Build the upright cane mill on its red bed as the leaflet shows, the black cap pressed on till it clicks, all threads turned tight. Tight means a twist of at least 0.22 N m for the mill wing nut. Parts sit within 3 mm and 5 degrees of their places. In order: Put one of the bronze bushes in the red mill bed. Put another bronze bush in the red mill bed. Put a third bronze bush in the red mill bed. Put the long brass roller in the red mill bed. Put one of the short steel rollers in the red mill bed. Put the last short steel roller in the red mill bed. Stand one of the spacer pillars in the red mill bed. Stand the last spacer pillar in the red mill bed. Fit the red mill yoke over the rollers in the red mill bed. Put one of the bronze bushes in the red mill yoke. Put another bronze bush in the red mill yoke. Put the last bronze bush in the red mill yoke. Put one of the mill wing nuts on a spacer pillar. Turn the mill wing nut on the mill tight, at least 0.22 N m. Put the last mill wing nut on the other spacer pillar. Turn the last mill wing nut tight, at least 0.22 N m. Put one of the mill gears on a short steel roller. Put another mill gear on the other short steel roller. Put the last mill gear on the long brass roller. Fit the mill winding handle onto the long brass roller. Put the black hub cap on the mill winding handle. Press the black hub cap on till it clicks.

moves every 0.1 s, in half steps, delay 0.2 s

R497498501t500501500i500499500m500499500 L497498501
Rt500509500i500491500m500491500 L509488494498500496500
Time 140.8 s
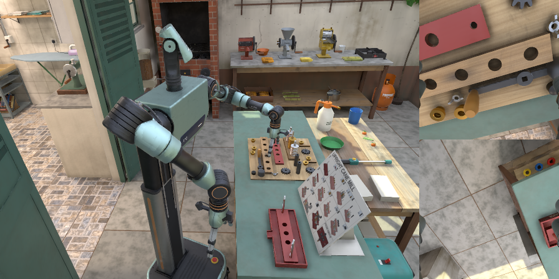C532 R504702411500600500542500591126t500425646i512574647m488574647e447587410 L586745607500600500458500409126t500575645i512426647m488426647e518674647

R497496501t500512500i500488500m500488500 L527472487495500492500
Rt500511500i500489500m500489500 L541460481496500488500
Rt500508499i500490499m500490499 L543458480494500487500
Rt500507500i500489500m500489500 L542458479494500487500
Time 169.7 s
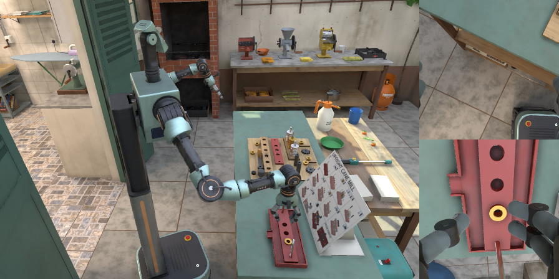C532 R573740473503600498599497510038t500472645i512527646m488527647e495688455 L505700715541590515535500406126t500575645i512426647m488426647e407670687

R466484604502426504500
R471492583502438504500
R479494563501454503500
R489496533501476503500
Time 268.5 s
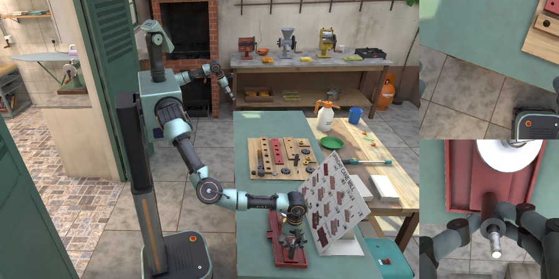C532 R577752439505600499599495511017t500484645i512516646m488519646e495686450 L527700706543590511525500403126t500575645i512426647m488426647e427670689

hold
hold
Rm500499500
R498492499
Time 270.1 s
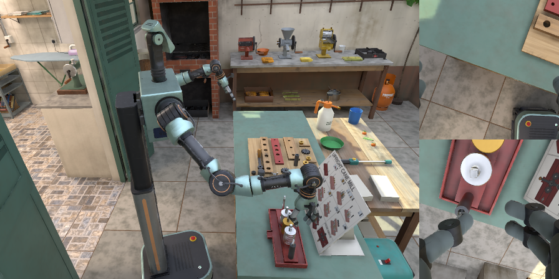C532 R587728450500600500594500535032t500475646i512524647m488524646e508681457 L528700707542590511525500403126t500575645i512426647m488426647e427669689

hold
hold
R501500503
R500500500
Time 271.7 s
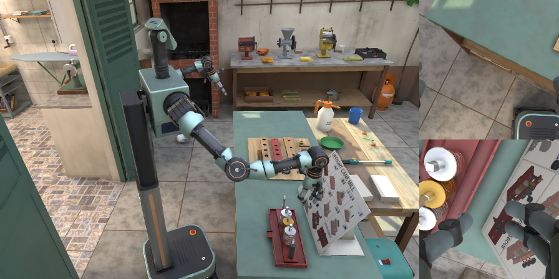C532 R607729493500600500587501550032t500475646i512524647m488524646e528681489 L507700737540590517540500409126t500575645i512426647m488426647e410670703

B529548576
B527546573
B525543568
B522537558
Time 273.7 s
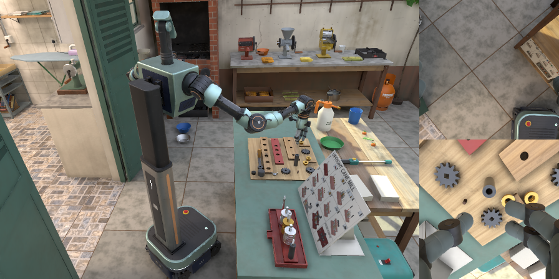C532 R623729601500600499563500578032t500475646i512524647m488524646e551681569 L441700792531590531571500429126t500575645i512426647m488426647e363669726

R496564495
R496564495
R497550498
R498528499
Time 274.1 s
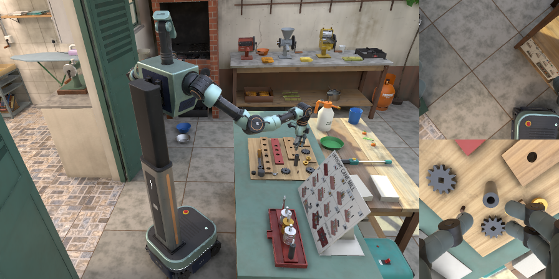C532 R622741601500600499563501578032t500475646i512524647m488524646e549684570 L441700792531590531571500429126t500575645i512426647m488426647e363670726

R498510499
R498498499501500498500
hold
hold
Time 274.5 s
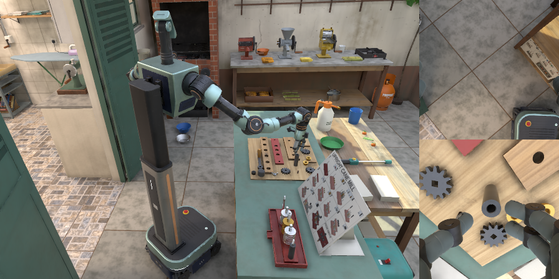C532 R622746601500600500563500578032t500475646i512524647m488524646e548685571 L441700792531590531571500429126t500575645i512426647m488426647e363669726

hold
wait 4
R499514497
R499530497502500501500
R498540499
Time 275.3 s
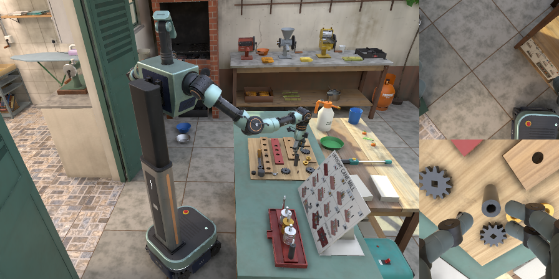C532 R622746601500600500563500578032t500475646i512524647m488524646e548685571 L441700792531590531571500429126t500575645i512426647m488426647e363670726

R498536499
R498530499
R498520499
R497510498
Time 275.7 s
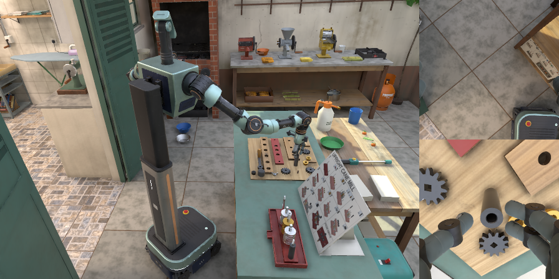C532 R622754601500600500563500578032t500475646i512524647m488524646e548686574 L441700792531590531571500429126t500575645i512426647m488426647e363670726

hold
hold
R499498497t500504500i500496500m500496500
Rt500512500i500488500m500488500
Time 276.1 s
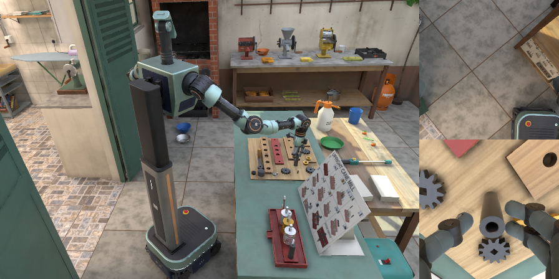C532 R622756601500600500563500578032t500475646i512524647m488524646e547687574 L441700792531590531571500429126t500575645i512426647m488426647e363669726

Rt500512500i500488500
Rt500508500i500492500m500492500
Rt500508496i500495497m500495497
Rt500520489i500486493m500486493
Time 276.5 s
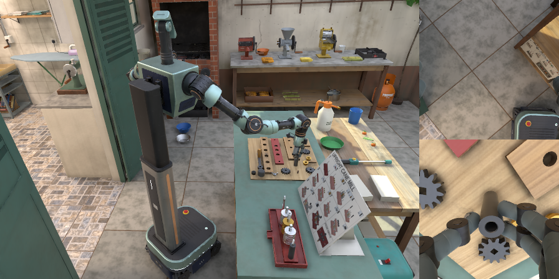C532 R622756601500600500563500578016t500483646i512516648m488516647e548686574 L441700792531590531571500429126t500575645i512426647m488426647e363670726

Rt500529482i500478488m500478488
Ri500478489m500477489
Rt500527483i500478489m500476488
Ri500478489
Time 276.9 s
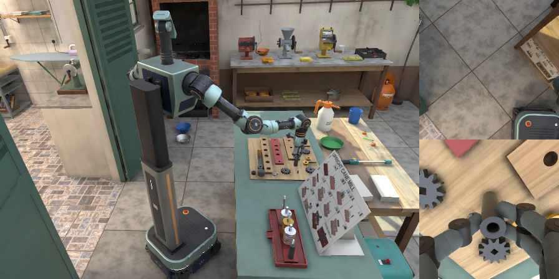C532 R622757601500600500563500578012t500486644i512515646m488516646e548687574 L441700792531590531571500429126t500575645i512426647m488426647e363670726

Rt500527484
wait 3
R497494498
hold
hold
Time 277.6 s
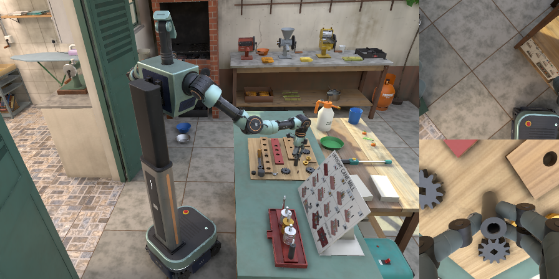C532 R622757601500600501563500578012t500486644i512514645m488516646e547687574 L441700792531590531571500429126t500575645i512426647m488426647e363669726

hold
R499470497500498500500
R498440496500496500500
R497410493500494500500
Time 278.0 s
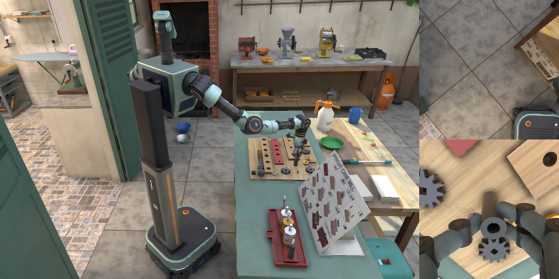C532 R622755601500600501562500578012t500486644i512514645m488516646e547687573 L441700792531590531571500429126t500575645i512426647m488426647e363669726

R495396490500492500500
R496390483502490501500
R494392475503488499500
R493404458503490499500
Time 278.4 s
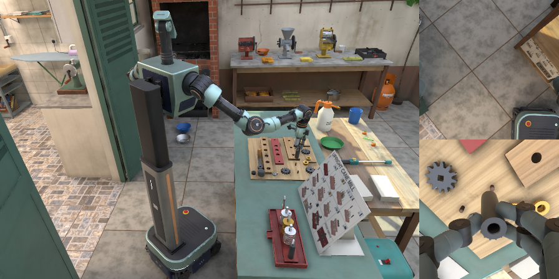C532 R622738600500600500559500581012t500486644i512514645m488516646e548684568 L441700792531590531571500429126t500575645i512426647m488426647e363669726

R491416443502490501500
R490444437502492501500
R490470444500494500500
R492488467500496500500
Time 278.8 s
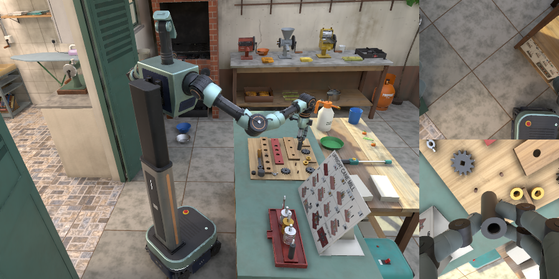C532 R621719589500600502552498586012t500486644i512514645m488516646e550674552 L441700792531590531571500429126t500575645i512426647m488426647e363669726

R496494488
hold
hold
Rt500526485m500475487
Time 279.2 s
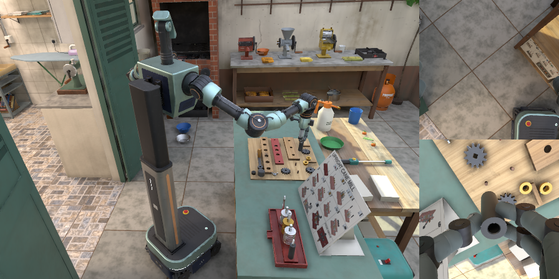C532 R620718585500600502550498587012t500486644i512514645m488516646e550671547 L441700792531590531571500429126t500575645i512426647m488426647e363670726

hold
hold
R495498497
hold
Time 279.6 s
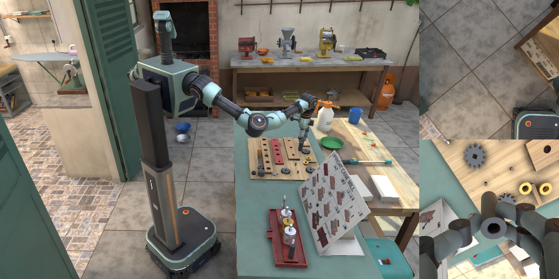C532 R620718585500600502550498586012t500486644i512514645m488516646e550671547 L441700792531590531571500429126t500575645i512426647m488426647e363670726

hold
hold
B497499496
B487495483
B474490465
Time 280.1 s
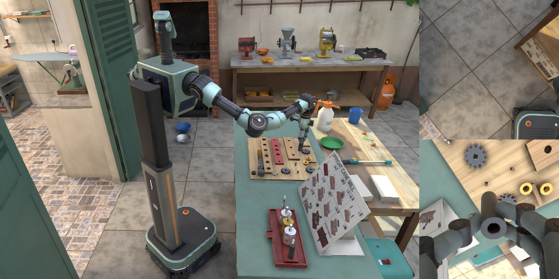C532 R620718585500600502550498586012t500486644i512514645m488516646e550671547 L441700792531590531571500429126t500575645i512426647m488426647e363670726

B461486449
B452483437
B448482433
B453483437
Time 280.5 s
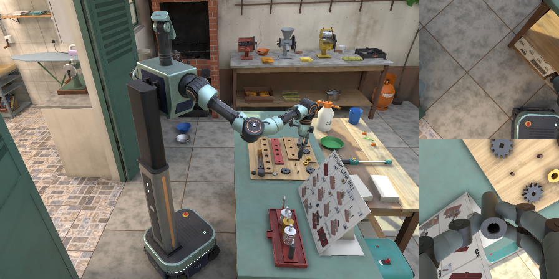C532 R611718555500600501560499580012t500486644i512514645m488516646e532671516 L456701781534590527563499422126t500575645i512426647m488426647e371668720

B459485445
B470489459
B485495479
hold
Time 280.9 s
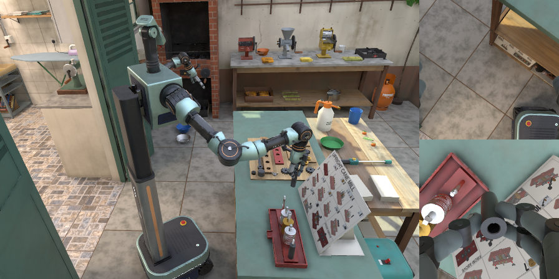C532 R588718503501600502573498569012t500486644i512514645m488516646e509672486 L474699752539590521548500412126t500575645i512426647m488426647e383670711

hold
hold
hold
hold
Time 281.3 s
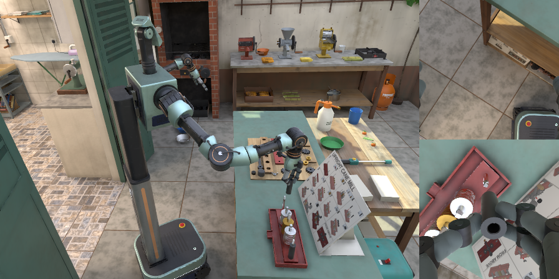C532 R585718500501600502574498567012t500486644i512514645m488516646e507672485 L478700752539590520546500411126t500575645i512426647m488426647e384670711

hold
hold
hold
hold
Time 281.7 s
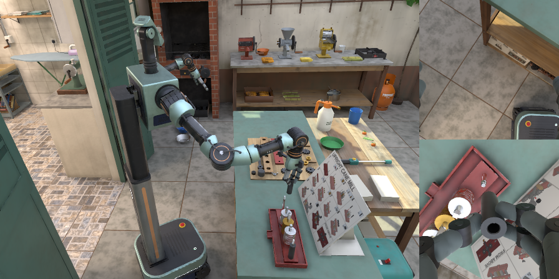C532 R585718499501600502574498567012t500486644i512514645m488516646e507671484 L477700751539590520546500411126t500575645i512426647m488426647e383669711

hold
R482504503502502497500
R465512506503502495500
R468520506502502497500
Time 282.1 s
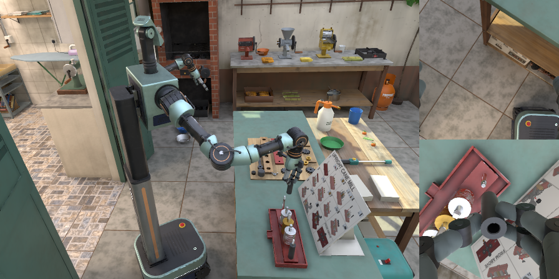C532 R585718500501600502574498567012t500486644i512514645m488516646e507671485 L478700751539590520546500411126t500575645i512426647m488426647e383670711

R485520502502502497500
R496512502
R499504502
Rt500525486m500474486
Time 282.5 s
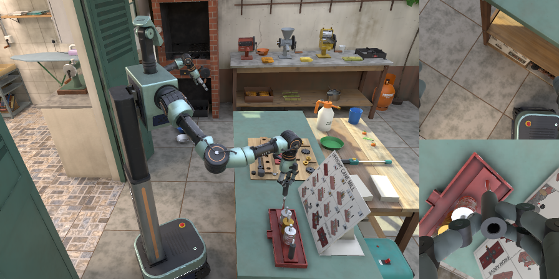C532 R581722501504600503575495566012t500486644i512514645m488516646e502669478 L477700751539590520546500411126t500575645i512426647m488426647e383669711

hold
hold
R495498497
R497504498
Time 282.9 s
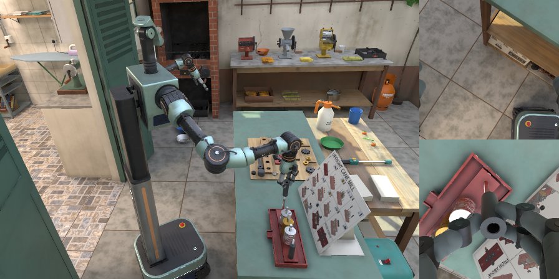C532 R581723501504600503575495566012t500486644i512514645m488516645e501669478 L478700751539590520546500411126t500575645i512426647m488426647e383670711

R498508499
R497506501
R497506501
R496506500
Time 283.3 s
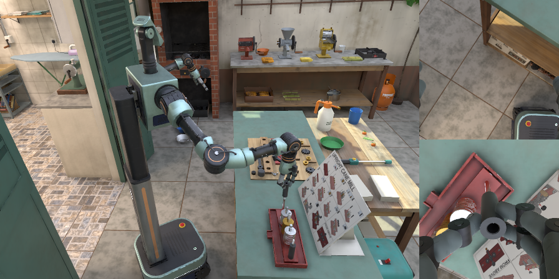C532 R581725501504600503575495566012t500486644i512514645m488516645e501670479 L477700751539590520546500411126t500575645i512426647m488426647e383670711

R497506498
R497506498
R498506499
R497506501
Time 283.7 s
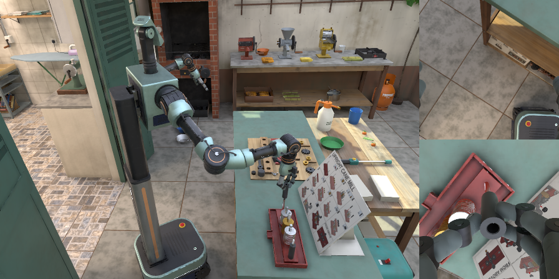C532 R581726501504600503575495566012t500486644i512514645m488516645e501671479 L477700751539590520546500411126t500575645i512426647m488426647e383670711

hold
hold
hold
R497518498
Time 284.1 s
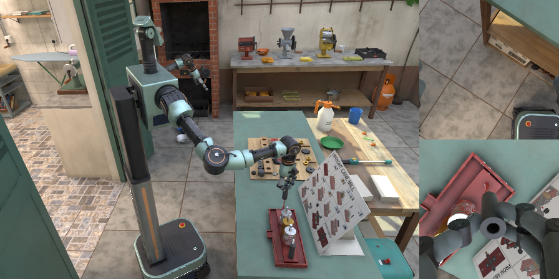C532 R581728501504600503575495566012t500486644i512514645m488516645e501672479 L477700751539590520546500411126t500575645i512426647m488426647e383670711

R497540498
R496556500
R498560499
R498560499
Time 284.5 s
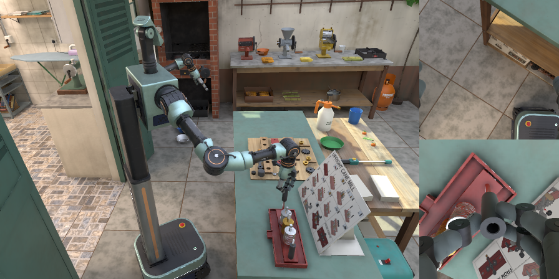C532 R581734501504600503575495566012t500486644i512514645m488515645e500676482 L477700751539590520546500411126t500575645i512426647m488426647e383670711

R497558501
R497546501
R498534499
R497524498
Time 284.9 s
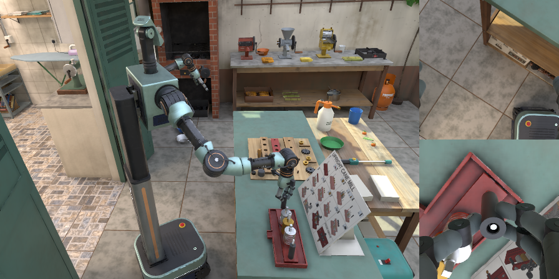C532 R581747501504600504575495566012t500486644i512514645m488516645e500682487 L477700751539590520546500411126t500575645i512426647m488426647e383670711

R497516498
hold
hold
R496498500
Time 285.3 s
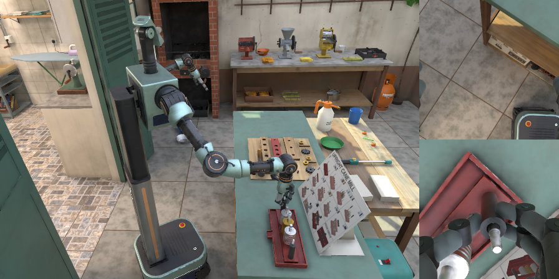C532 R581752501504600504575495566012t500486644i512514645m488516645e500684488 L477700751539590520546500411126t500575645i512426647m488426647e383670711

hold
Rt500520491i500484493m500480491
Rt500507497i500494498m500493497
Rt500499500i500501500m500501500
R498500499t500498500i500502500m500502500
Rt500497500i500503500m500502500
Rm500502500
